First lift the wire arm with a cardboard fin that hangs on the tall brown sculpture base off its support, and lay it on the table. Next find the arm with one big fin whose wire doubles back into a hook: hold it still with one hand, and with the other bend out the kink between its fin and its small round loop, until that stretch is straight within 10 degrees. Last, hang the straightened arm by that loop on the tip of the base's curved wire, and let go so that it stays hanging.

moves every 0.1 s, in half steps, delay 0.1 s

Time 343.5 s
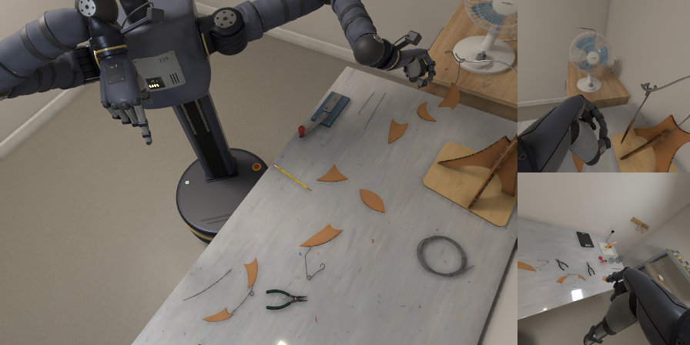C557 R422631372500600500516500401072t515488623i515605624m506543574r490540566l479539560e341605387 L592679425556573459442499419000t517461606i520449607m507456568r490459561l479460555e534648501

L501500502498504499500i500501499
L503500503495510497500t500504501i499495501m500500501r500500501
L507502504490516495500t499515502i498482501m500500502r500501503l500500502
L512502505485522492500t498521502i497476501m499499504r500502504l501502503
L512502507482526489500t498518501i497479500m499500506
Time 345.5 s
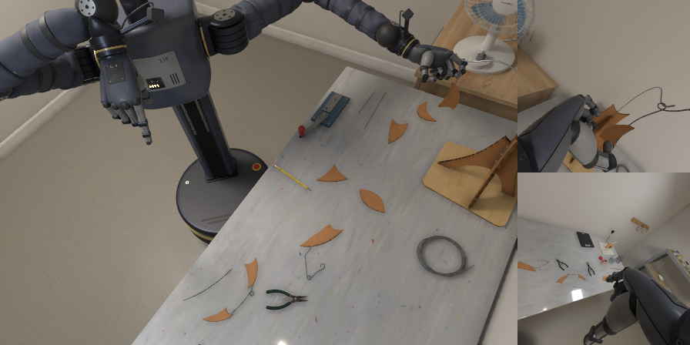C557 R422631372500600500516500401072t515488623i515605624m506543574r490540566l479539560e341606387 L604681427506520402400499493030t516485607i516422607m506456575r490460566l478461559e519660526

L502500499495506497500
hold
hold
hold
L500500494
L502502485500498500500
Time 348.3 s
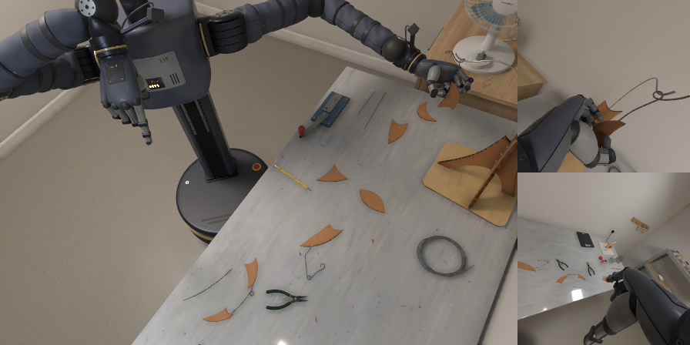C557 R422631372500600500516500401072t515488623i515605624m506543574r490540566l479539560e341606387 L605683414506517402400500494018t517478607i517433608m506456575r490460566l478461559e524668518

Lt500493498i501506497m500500497r500500497l501500498
Lt501489496i502510495
Li502511494m500500497r500500497l501500497
Lt501487495i503513494m501500497r500500497
Lm501500497l501500498
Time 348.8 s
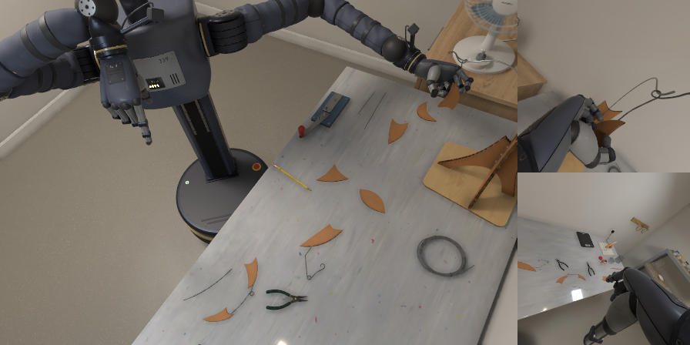C557 R422631372500600500516500401072t515488623i515605624m506543574r490540566l479539560e341606387 L605683414506517402400500494017t517476607i517433608m506456571r490460563l479461557e524668518

Li502514494m500500497r500500497l500500498
Lm500500497l500500498
Lt501487495m500500497r500499497l500500498
L500500500501496502500m500500497l500499498
L498500501501492502500t501486494m500500497r500499498l500499498
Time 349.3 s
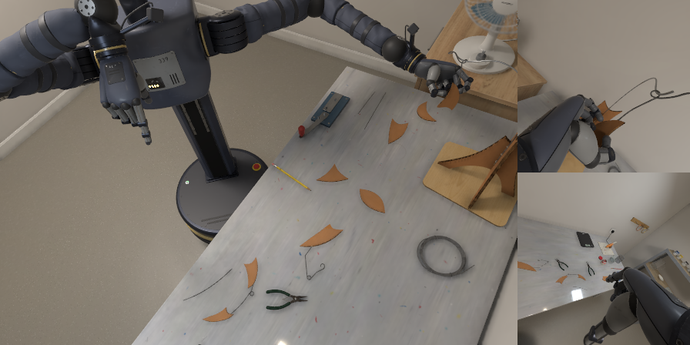C557 R422631372500600500516500401072t515488623i515605624m506543574r490540566l479539560e341606387 L605683414506517402400501494016t517476608i517433608m506456567r490460559l479461554e524668518

L497498503500486500500
L497498503500480500500m500499498r500499498l500499499
L496498501500476500500
L496500501500476500500e489548491
L496500501500476500500
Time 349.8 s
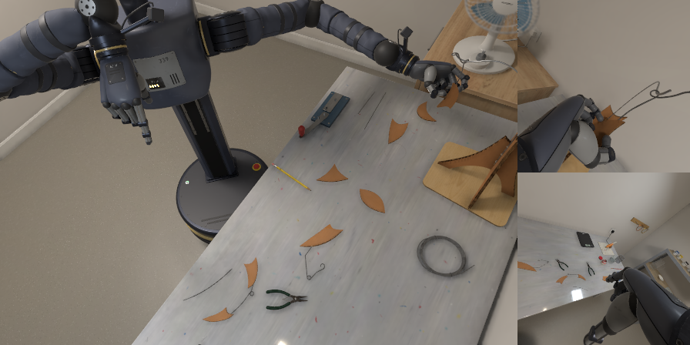C557 R422631372500600500516500401072t515488623i515605624m506543574r490540566l479539560e341606387 L605683415520518404402500480017t517476608i517433608m506455563r490458556l478459551e521678518

L497500503500476500500
L497500503501474502500
L497500503501474502500
L494500502502476501500
L494500502502476501500
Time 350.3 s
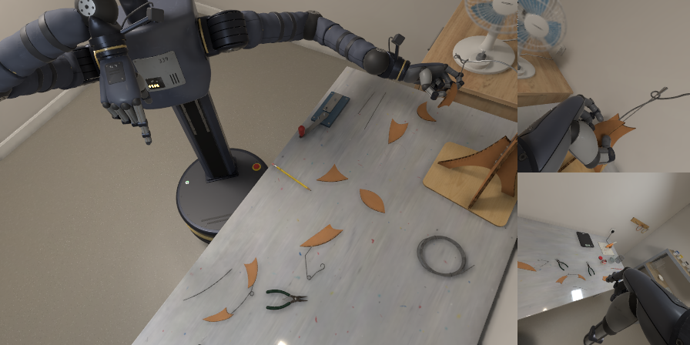C557 R422631372500600500516500401072t515488623i515605624m506543574r490540566l479539560e341606387 L605683416543518412410500456017t517476608i517433608m506455563r490458556l478459551e519687514

L495500504501476502500
L495500504501476504500
L495502504503476503500
L493502504503476503500
L491500505503476503500
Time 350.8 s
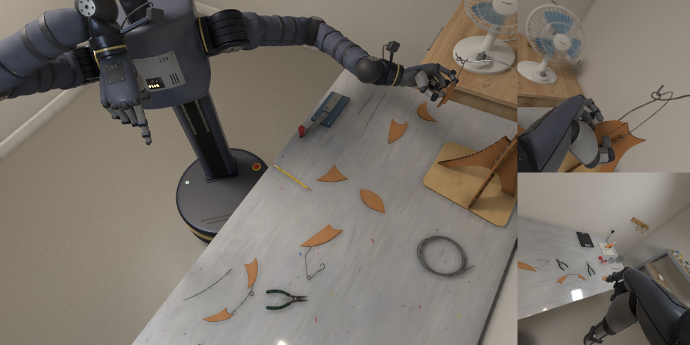C557 R422631372500600500516500401072t515488623i515605624m506543574r490540566l479539560e341606387 L604683418561521424422500437017t516476608i517433608m506455563r490458556l478459551e521690509

L491500505506478505500
L491500505506480506500
L492500507506480506500
L494500506506484505500
L495500504503488503500
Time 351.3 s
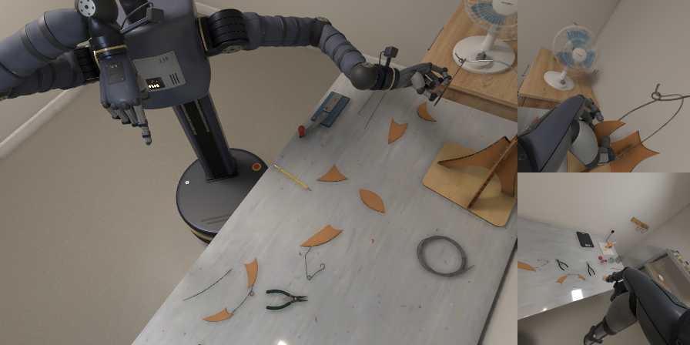C557 R422631372500600500516500401072t515488623i515605624m506543574r490540566l479539560e341606387 L602683420573527437435500424017t516476608i517433608m506455563r490458556l478459551e525687504

hold
hold
hold
L499500502501500502500
L495498504504498505500
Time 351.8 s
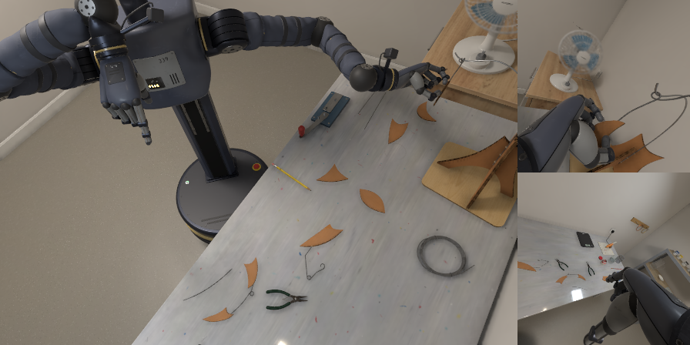C557 R422631372500600500516500401072t515488623i515605624m506543574r490540566l479539560e341606387 L601682420576529442439501421017t516476608i517433608m506455563r490458556l478459551e527686502

L492496507504498507500
L488494508505500509500
L486494510508500512500
L485492511510500512500
L485490511508500512500
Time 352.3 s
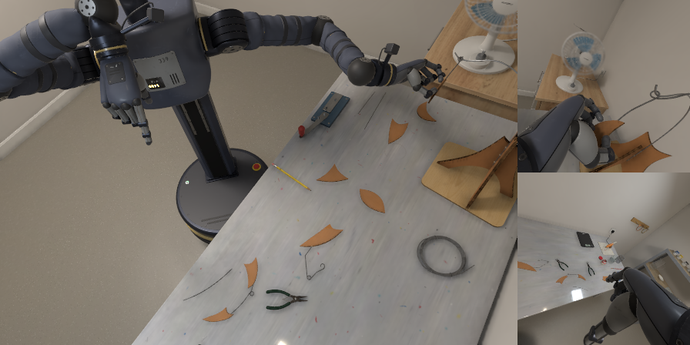C557 R422631372500600500516500401072t515488623i515605624m506543574r490540566l479539560e341606387 L599682423574539445440500420017t516476608i517433608m506455563r490458556l478459551e527685502

L485492511508500512500
L485492511510500512500
L485490511510500512500
L486490510508500512500
L486490510508500512500
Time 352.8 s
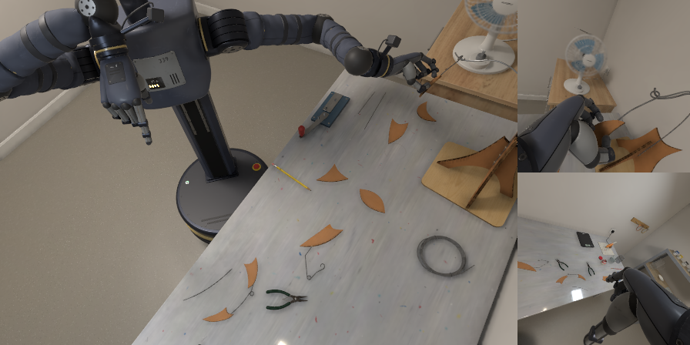C557 R422631372500600500516500401072t515488623i515605624m506543574r490540566l479539560e341606387 L594680426569551448439500420017t517476608i517433608m506455563r490458556l478459551e527684503

L485490511508500512500
L485490511507500510500
L490490507507500508500
L493492504506500506500
hold
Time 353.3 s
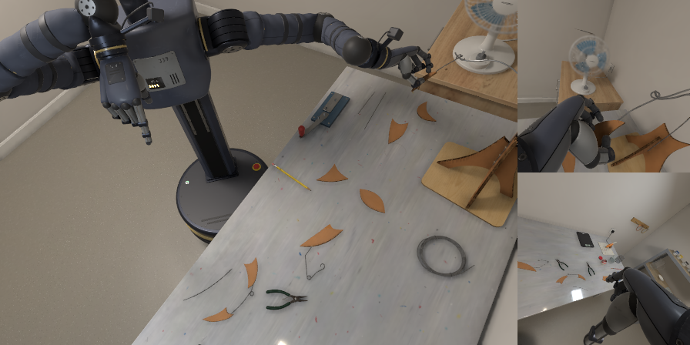C557 R422631372500600500516500401072t515488623i515605624m506543574r490540566l479539560e341606387 L591678428563561452439500421017t517476607i517433608m506455563r490458556l478459551e528682502

hold
hold
L497498503
L495496504
L491492505501500502500
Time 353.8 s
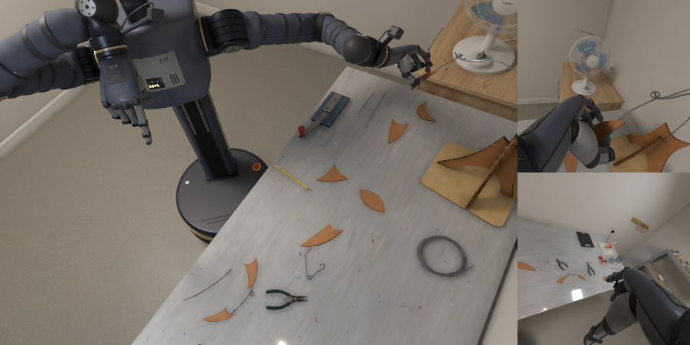C557 R422631372500600500516500401072t515488623i515605624m506543574r490540566l479539560e341606387 L590677429563562452439501421017t517476607i517433608m506455563r490458556l478459551e528682502

L489490505501500504500
L489488505503500503500
L490486507
L486484508501500502500
L485482511
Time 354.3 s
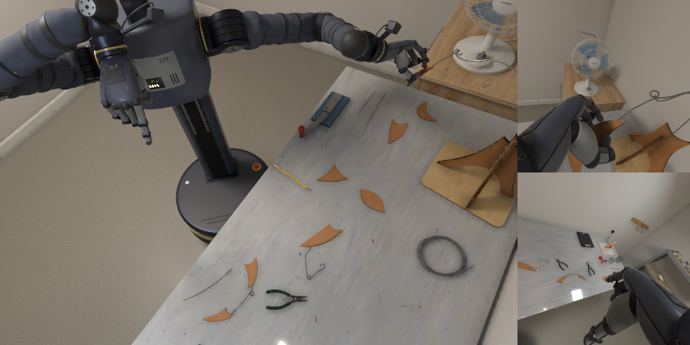C557 R422631372500600500516500401072t515488623i515605624m506543574r490540566l479539560e341606387 L587675430561564453439500421017t517476607i517433608m506455563r490458556l478459551e528682502

L481482514
L480484517
L479488515
L483492512e494510502
L490496507e497506497
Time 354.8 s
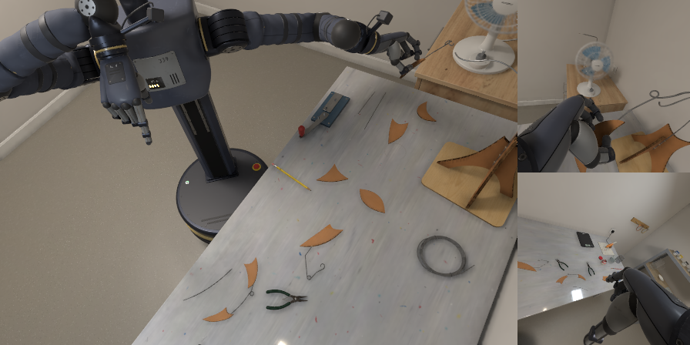C557 R422631372500600500516500401072t515488623i515605624m506543574r490540566l479539560e341606387 L582671434561564453439500421017t517476607i517433608m506455563r490458556l478459551e527683503

Le499504498
hold
hold
L490500507504504499500
L479502515506508500500
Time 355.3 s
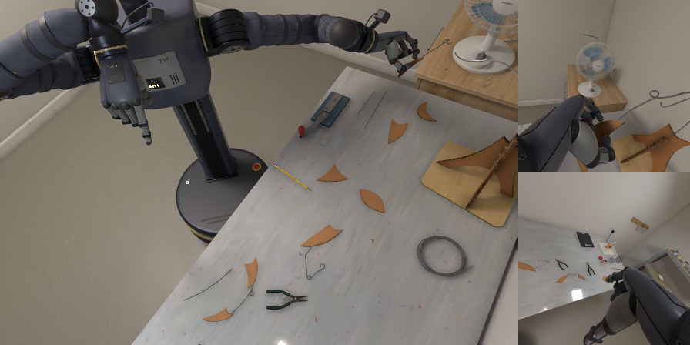C557 R422631372500600500516500401072t515488623i515605624m506543574r490540566l479539560e341606387 L581670435561564453439500421017t517476607i517433608m506455563r490458556l478459551e527684503

L474510518511514501500
L477520515517522501500
L490534501521528502500
L505544488521530502500
L511548482521532502500
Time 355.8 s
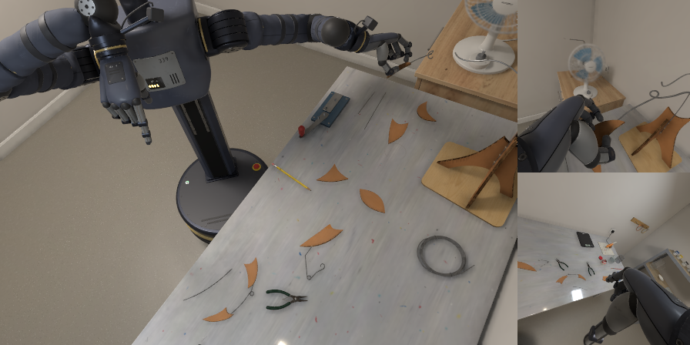C557 R422631372500600500516500401072t515488623i515605624m506543574r490540566l479539560e341606387 L577676437552571453425510434017t517476607i517433608m506455563r490458556l478459551e522687510

L511548482523532501500e483504520
L509548483523532501500e486502517
L509548483521530502500e490496516
L511548482521530502500e494492514
L511546482523532501500e497490509
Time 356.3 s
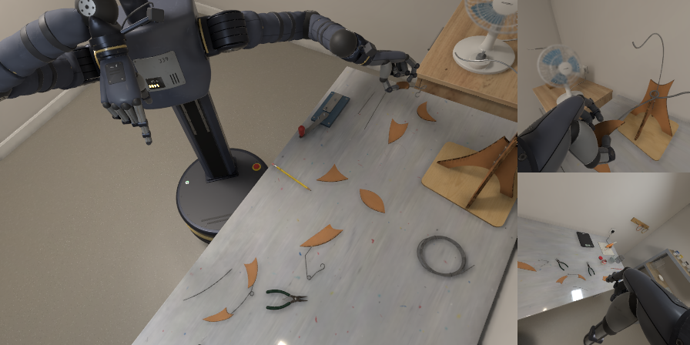C557 R422631372500600500516500401072t515488623i515605624m506543574r490540566l479539560e341606387 L579690432537582456410520461017t517476607i517433608m506455563r490458556l478459551e518688516

L511546482523532501500
L509548481521532502500
L509548481521532502500
L509546481523532501500
L511546482523530501500
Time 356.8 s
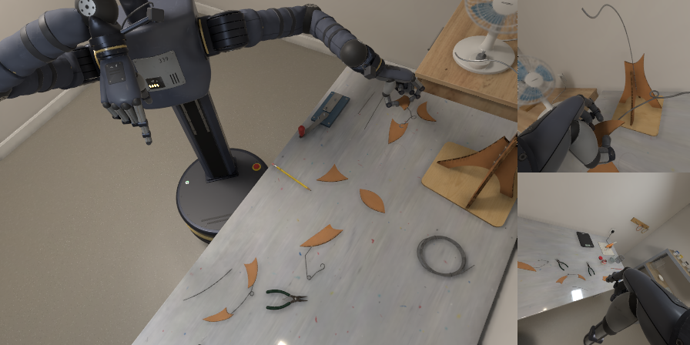C557 R422631372500600500516500401072t515488623i515605624m506543574r490540566l479539560e341606386 L581703427524591466403524495017t517476607i517433608m506455563r490458556l478459551e519684518

L511548480523530501500e514482492
L509550481521532502500
L511546480521532502500
L511548480523530501500
L508548479523530501500
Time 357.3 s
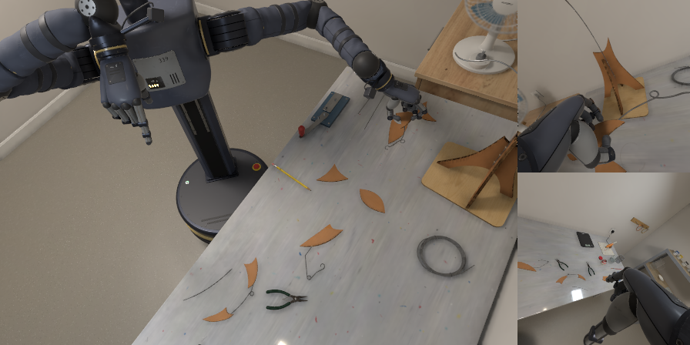C557 R422631372500600500516500401072t515488623i515605624m506543574r490540566l479539560e341605386 L584716423515597481406520528016t517476607i517433608m506455563r490458556l478459551e523677515

L509548481521532502500
L509548481521532502500e522480470
L509548481523532501500
L508546479523530501500
L508548479521530502500
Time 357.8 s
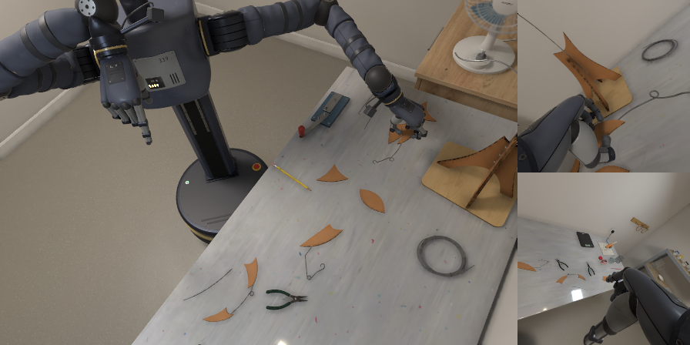C557 R422631372500600500516500401072t515488623i515605624m506543574r490540566l479539560e341605386 L586730418511599499419509557016t517476607i517433608m506455563r490458556l478459551e530670507

L507550481519528500500e528458448
L505554488515520500500e524458449
L502558493511512501500e520464450
L501558498504506501500e518474450
L499558498e512482457
